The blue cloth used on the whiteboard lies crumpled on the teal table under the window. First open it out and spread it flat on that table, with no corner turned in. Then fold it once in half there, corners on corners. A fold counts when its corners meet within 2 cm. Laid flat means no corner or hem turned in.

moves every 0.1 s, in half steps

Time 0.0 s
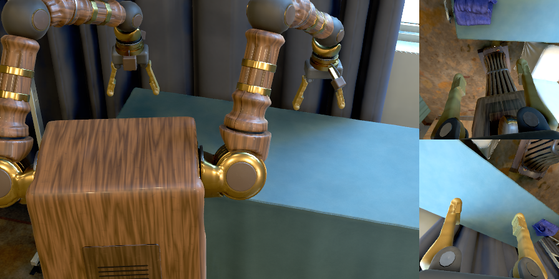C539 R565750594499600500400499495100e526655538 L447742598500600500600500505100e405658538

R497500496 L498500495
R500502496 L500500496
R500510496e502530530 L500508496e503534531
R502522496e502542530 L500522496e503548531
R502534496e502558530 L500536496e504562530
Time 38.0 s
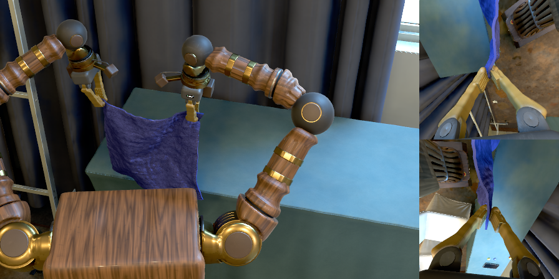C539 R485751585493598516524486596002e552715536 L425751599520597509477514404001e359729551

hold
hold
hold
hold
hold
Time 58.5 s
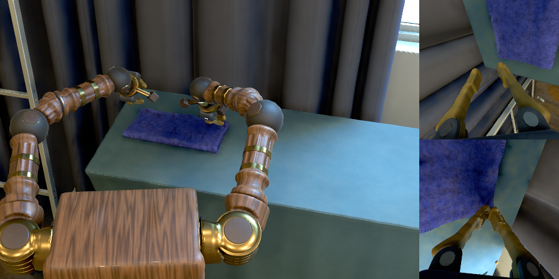C539 R505814663525585546541448575000e530744572 L442791669517570569483572432032e384749569

R530542516
R523528512
R519518510
R515508510
R513502509
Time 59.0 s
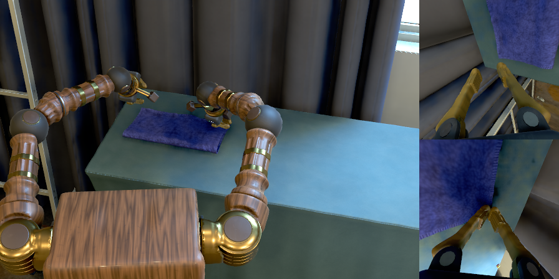C539 R509819667526585546541448575000e530750574 L442791669517570569483572432032e384749569

R510492507
R509482505500500500540
R499462497500496500540
R489442487500494500540
R470424468500484500534
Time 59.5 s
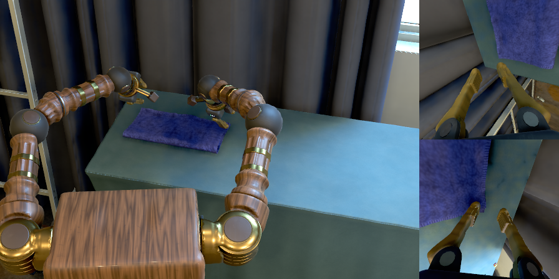C539 R510815668525585546540448575036e530748574 L442791669517570569483572432032e384749569

R453412452497478501500
R442406439497470501500
R437406436497468501500
R443420442497472501500
R455438453497478501500
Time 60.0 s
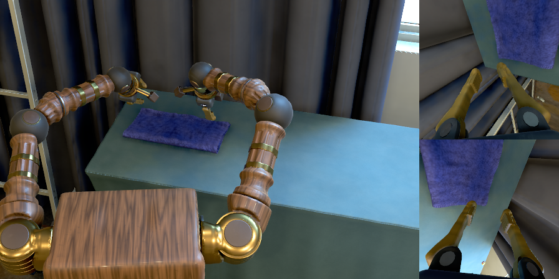C539 R498795657514586549524449583050e535736567 L442791669517570569483572432032e384749569

R473462470
R489480483
hold
hold
hold
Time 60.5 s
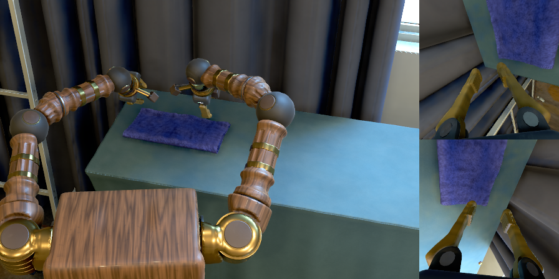C539 R495792654512587548521450584050e535734565 L442791669517570569483572432032e384749569

hold
hold
hold
hold
hold
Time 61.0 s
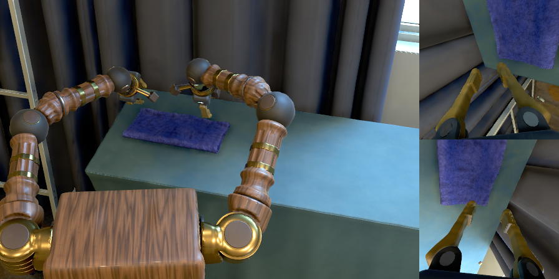C539 R495792654512587548521450584050e535734565 L442791669517570569483572432032e384749569

done
